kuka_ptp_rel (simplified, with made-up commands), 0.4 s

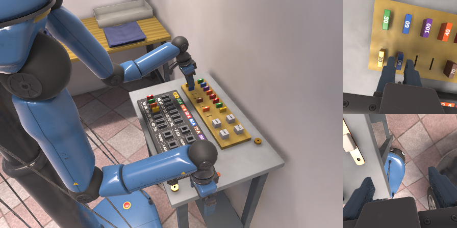R joints 14 -9 117 0 -107 -14, 363 -284 67, 0 0 -100, 0 -100 0, 94. L joints 10 16 86 2 -90 -10, 572 293 64, 21 0 -98, 0 -100 0, 18. Torso joints 790. Base. Camera 188 -635 806, 20 70 -69, 94 -34 -7

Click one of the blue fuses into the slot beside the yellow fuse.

L: PTP_REL {A1 -0.07, A2 0.02, A3 -4.06, A4 -0.01, A5 4.04, A6 -0.07}
